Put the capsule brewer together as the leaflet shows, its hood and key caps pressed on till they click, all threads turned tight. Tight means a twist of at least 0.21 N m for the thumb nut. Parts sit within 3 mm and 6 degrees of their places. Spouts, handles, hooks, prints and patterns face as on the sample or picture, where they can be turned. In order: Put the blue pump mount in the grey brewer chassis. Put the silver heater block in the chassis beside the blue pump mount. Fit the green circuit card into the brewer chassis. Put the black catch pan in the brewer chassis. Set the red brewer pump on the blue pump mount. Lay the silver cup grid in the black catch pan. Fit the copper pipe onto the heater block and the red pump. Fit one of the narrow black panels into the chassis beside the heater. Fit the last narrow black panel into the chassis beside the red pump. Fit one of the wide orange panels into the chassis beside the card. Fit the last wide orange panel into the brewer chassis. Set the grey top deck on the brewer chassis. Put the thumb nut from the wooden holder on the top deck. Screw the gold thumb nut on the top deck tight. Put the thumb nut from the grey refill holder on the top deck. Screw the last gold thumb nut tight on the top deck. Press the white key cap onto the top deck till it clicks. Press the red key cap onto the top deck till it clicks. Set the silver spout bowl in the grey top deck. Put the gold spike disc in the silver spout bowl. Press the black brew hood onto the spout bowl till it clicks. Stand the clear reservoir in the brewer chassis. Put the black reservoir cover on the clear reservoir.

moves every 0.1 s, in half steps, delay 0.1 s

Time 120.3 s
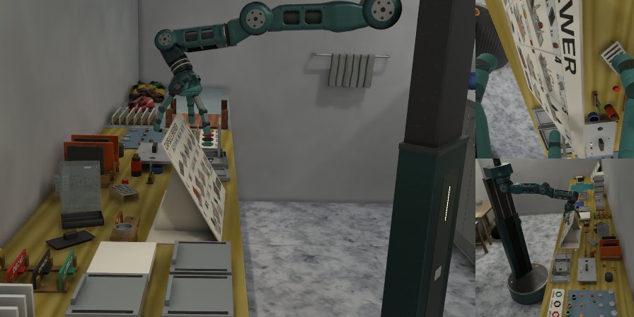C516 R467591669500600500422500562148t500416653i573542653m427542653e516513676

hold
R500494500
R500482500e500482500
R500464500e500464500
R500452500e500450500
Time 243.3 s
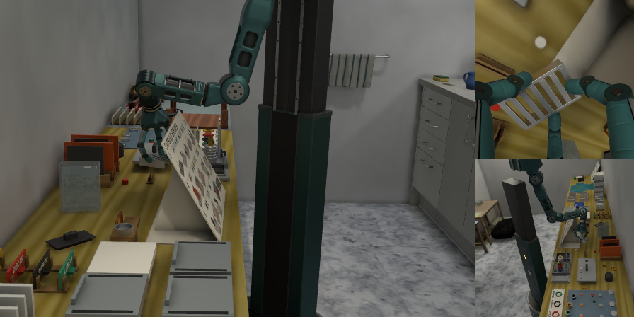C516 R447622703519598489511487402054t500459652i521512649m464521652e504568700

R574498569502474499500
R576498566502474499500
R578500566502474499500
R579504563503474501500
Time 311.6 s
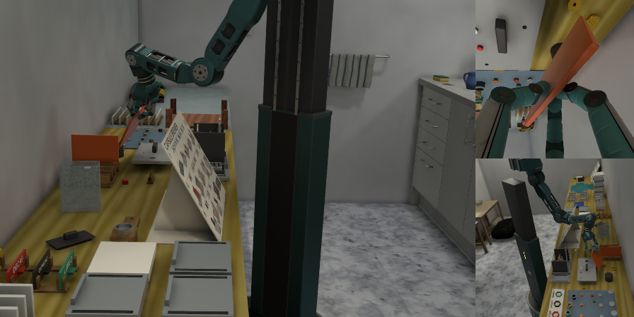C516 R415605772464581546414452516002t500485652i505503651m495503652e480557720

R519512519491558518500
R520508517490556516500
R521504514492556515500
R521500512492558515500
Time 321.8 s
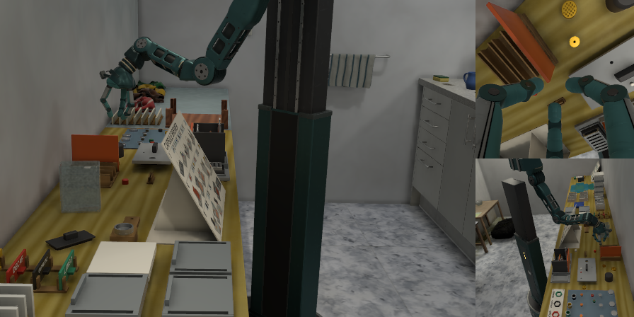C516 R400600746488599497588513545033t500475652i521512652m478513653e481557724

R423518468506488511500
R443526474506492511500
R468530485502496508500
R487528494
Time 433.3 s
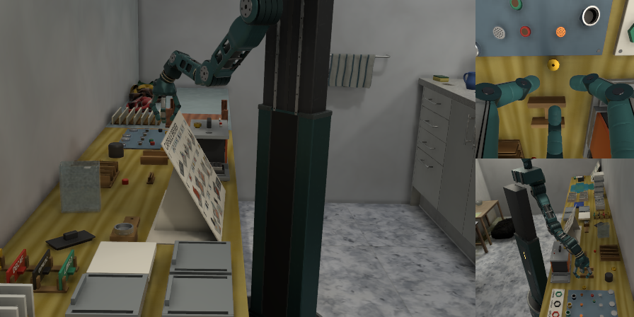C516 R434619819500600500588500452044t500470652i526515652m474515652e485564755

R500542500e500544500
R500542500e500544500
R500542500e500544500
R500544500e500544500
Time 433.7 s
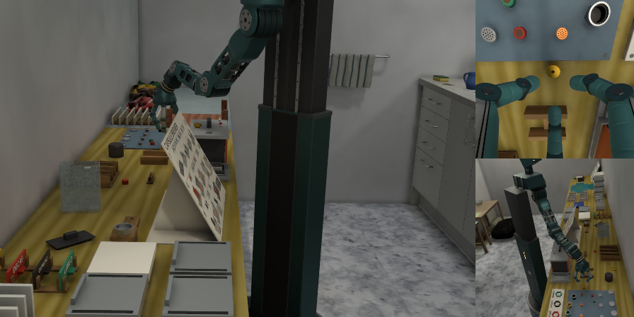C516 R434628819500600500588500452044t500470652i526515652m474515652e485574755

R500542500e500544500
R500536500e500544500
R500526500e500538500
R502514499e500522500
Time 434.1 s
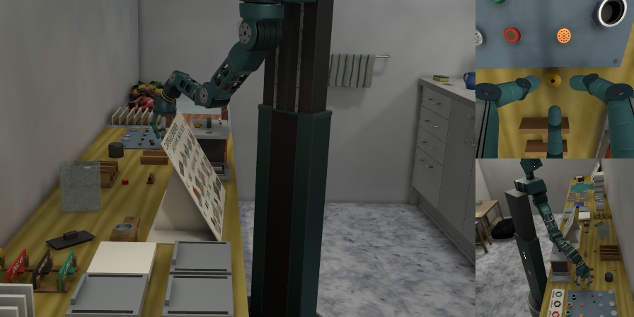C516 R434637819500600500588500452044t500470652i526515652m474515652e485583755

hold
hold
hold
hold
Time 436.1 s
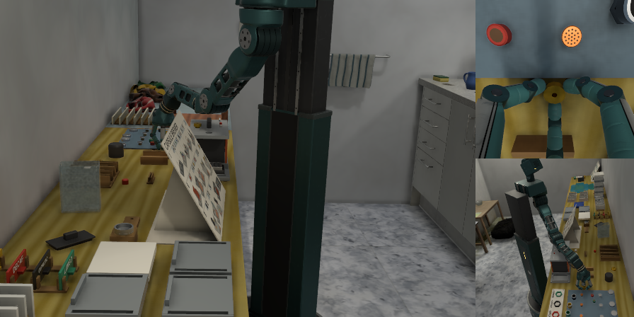C516 R433648818500600500588500453026t500478653i518510653m482510652e485587755

Rt500503499i496498498m504498498
Rt500508496i489494494m510494494
Rt500512495i485491492m514492492
Rt500509496i488493494m510494495
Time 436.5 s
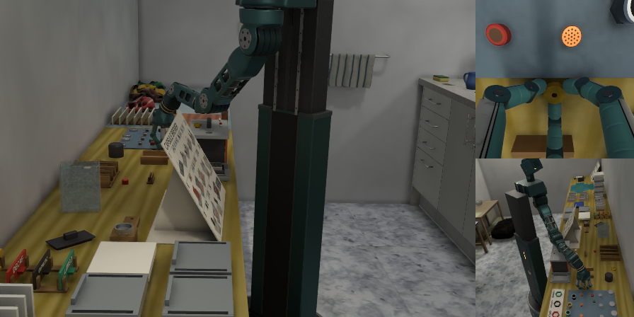C516 R433648818500600500588500453023t500480652i517510652m484509652e485587755

hold
hold
R500496500
R500488500e500488500
R500476500e500476500
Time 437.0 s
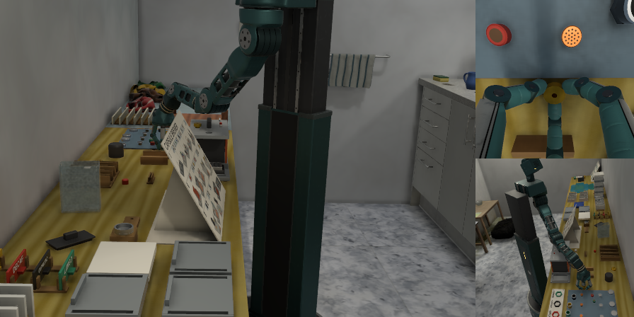C516 R433647818500600500588500453022t500480652i517510652m484509652e485587755

R500466500e500464500
R500456500e500460500
R500446500e500460500
R500454500e502462499
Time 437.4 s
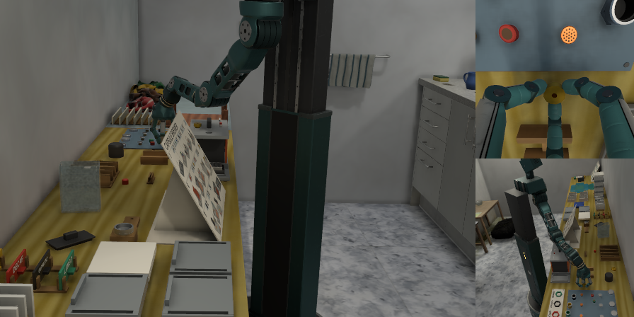C516 R433640818500600500588500453022t500480652i517510652m484509652e485580755

R500462500e502462499
R499464498e502462499
R500460500e502462499
R502462499e502462499
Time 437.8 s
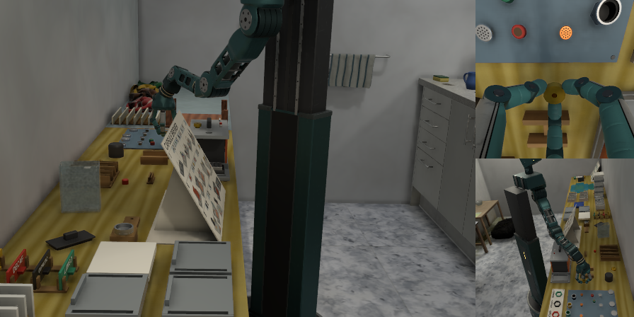C516 R433631818500600500588500453022t500480652i517510652m484509652e485572755

R502460499e500460500
R500458500e500460500
R500460500e500460500
R500460500e500460500
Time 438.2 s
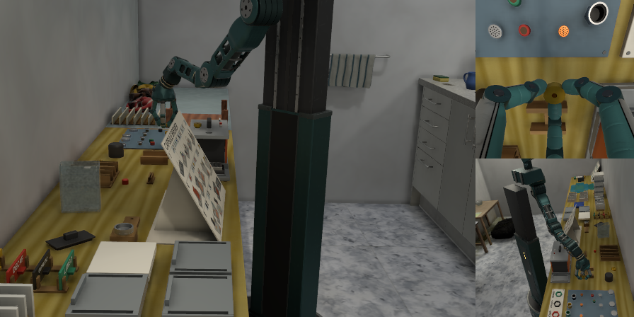C516 R433622818500600500588500453022t500480652i517510652m484509652e485563755

R500464500e500460500
R500464500e500462500
R499464498e500462500
R500458500e500460500
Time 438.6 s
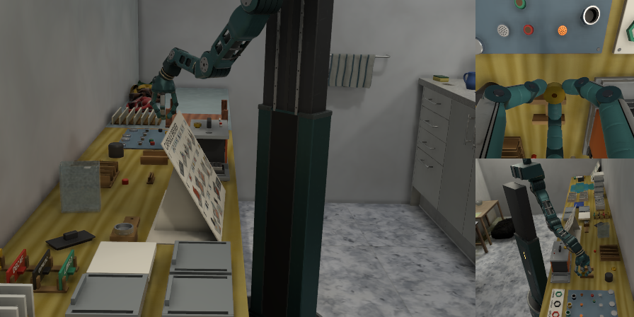C516 R433614818500600500588500453022t500480652i517510652m484509652e485555755

R500458500e500460500
R500460500e500462500
R500468500e500462500
R500478500e500462500
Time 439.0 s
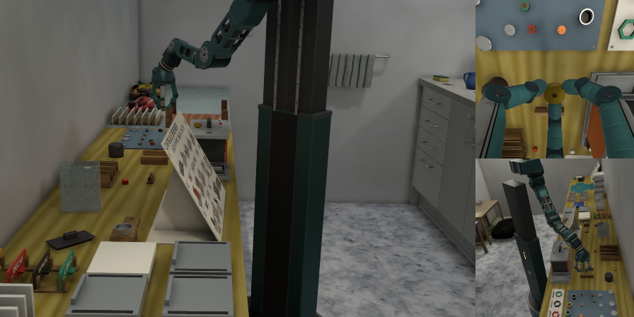C516 R433605818500600500588500453022t500480652i517510652m484509652e485546755

R500488500e500476500
hold
hold
hold
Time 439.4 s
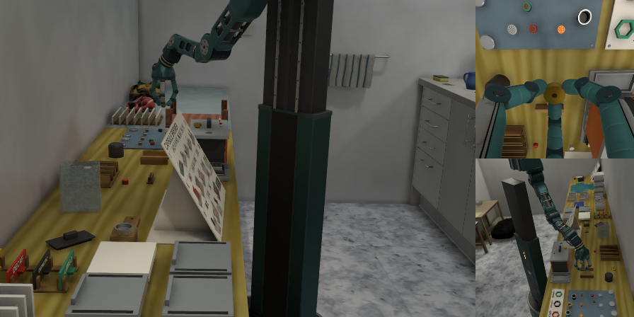C516 R433603818500600500588500453022t500480652i517510652m484509652e485541755

hold
R513482494500496500500
R527466485500490500500
R548464472498484501500
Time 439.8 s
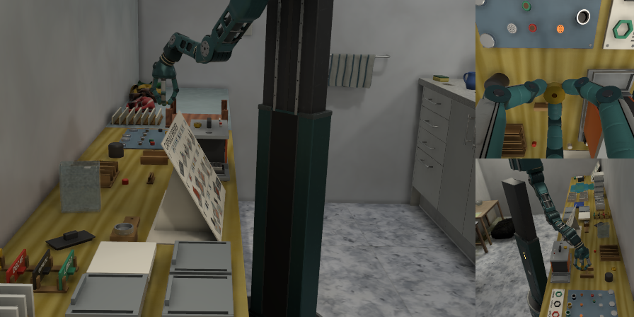C516 R435600818500600500589500455022t500480652i517510652m484509652e486542754

R567470460497480499500t500510495i488492494m512493494
R581480451499476498500t500511495i486491493m513492493
R588486447499474498500t500513494i485490492m515492492
R591490444499472498500t500512494
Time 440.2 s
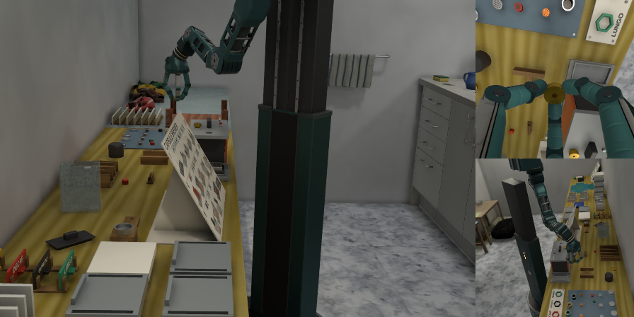C516 R449594809500600501595500469022t500480652i517510652m484509652e495552748

R591494442499472498500
R591498442498472501500
R591500444498472501500
R591504444499474498500
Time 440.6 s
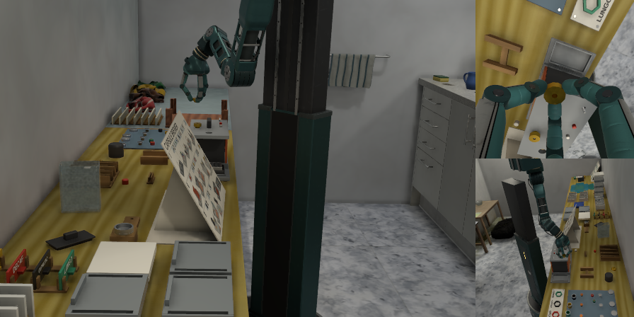C516 R469593797500600501599500489022t500480652i517510652m484509652e506560738

R588510447497474499500
R576520455498478501500
R559530467498482501500
R534532481497490499500
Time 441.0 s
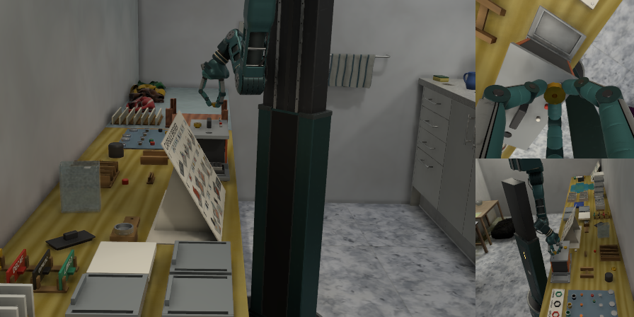C516 R486596786499600501600501506022t500480652i517510652m484509652e515565728

R514528491497496499500
R503518497
R502506499
hold
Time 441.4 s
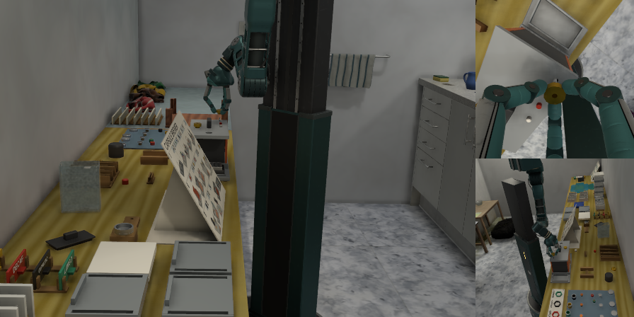C516 R489601784499600500600501510022t500480652i517510652m484509652e517566725

hold
R500502500
R500504500
R500506500
R500506500
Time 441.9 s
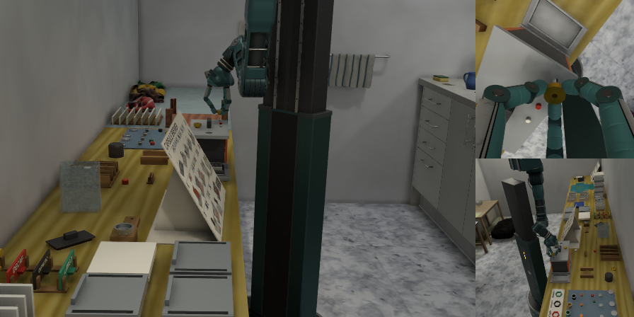C516 R489602784500600500600500510022t500480652i517510652m484509652e517567725

R500506500
R500506500
R499506498
R499508498
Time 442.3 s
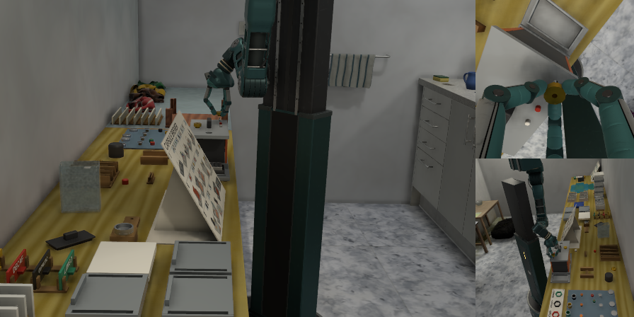C516 R489603784499600500600500510022t500480652i517510652m484509652e517567724

R500512500
R500512500
hold
R500502500
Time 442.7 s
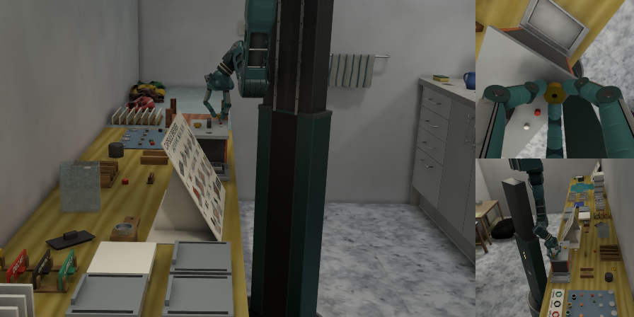C516 R489605784500600500600500510022t500480652i517510652m484509652e517567723

hold
hold
R500506500
R500510500499506498500
R500508500499544498500
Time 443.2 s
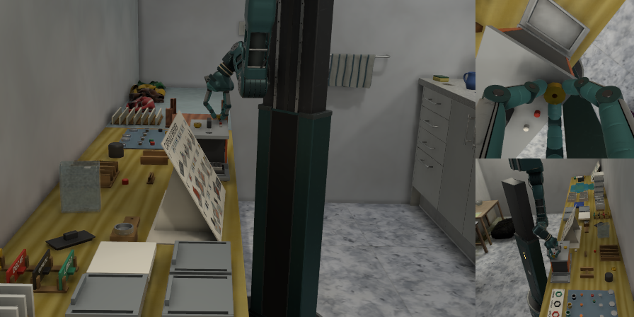C516 R489606784500600500600500509022t500480652i517510652m484509652e517567723

R500502500500586500500
R500500500502608499500
R500500500502604499500t500509496i488493494m512494494
R498500501503566501500t500503499i496498498m504498498
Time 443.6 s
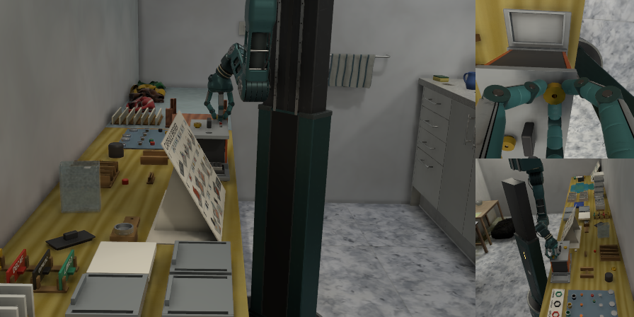C516 R489607784501600500586499449022t500480652i517510652m484509652e518569715

R498500501501524502500t500499500i501500500m499500500
Rt500499500m499501500
R501500502500500500500t500498500i501501500m499501500
Rt500498500i502501500m498501500
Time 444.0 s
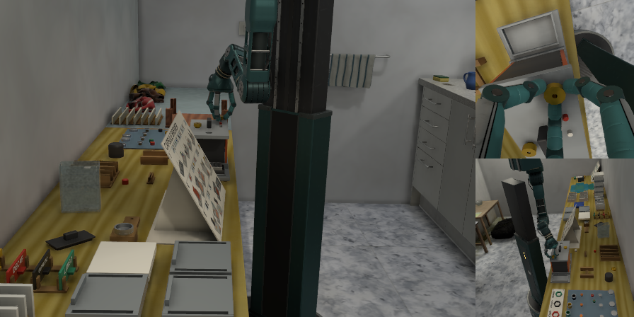C516 R489607784500600500575500433026t500479652i518510652m482510652e518569711

Rt500496500i503502500m497502500
Rt500498500
Rt500498500i503502500m497502500
hold
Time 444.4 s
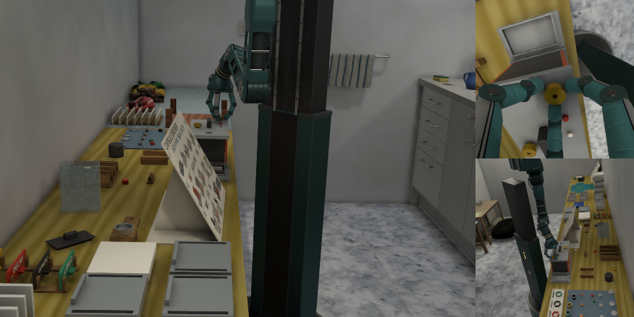C516 R489607784500600500575500433032t500475652i521512652m479512652e518569711

Rt500498500
hold
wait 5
R499502498
hold
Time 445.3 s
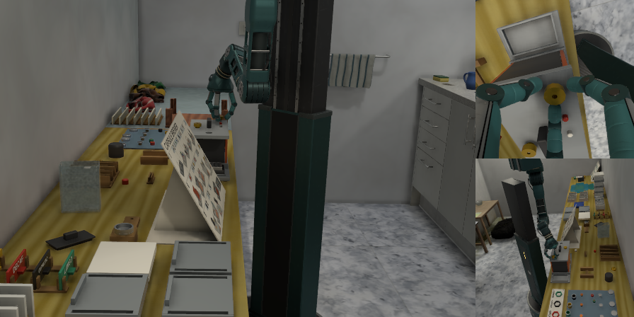C516 R489607784500600500575500433036t500473652i523513652m477513652e518569711

hold
hold
R501486502
R501472502500496500500t500501500i498499500m502499500
R501474502500478500500t500507500i493496500m507496500
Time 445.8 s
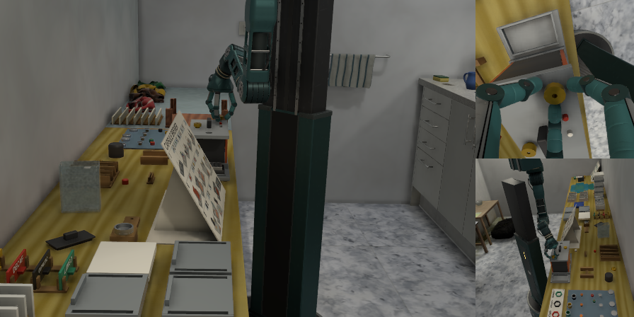C516 R489606784500600500575500434036t500473652i523513652m477513652e518569712

R500484500500460500500t500511500i491495500m509495500
R500492500500450500500t500502500i497498499m503498499
R500498500500448500500t500511495i484491492m515491492
R500500500500450500500t500503500i497498500m503498500
